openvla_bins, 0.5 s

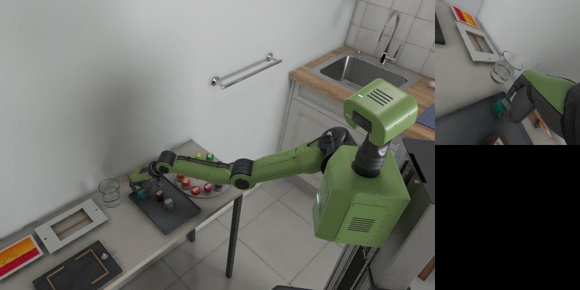R -309 187 1415, -10 70 70, -97 -22 8, 17, tips 15 24 124, 16 68 125, 7 43 73, -10 40 64. Base. Camera 1117, 4 -76 -65

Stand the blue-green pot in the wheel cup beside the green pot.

144 88 105 128 135 134 3 128 130 128 128 127 128 128 128 125 128 128 125 128 128 128
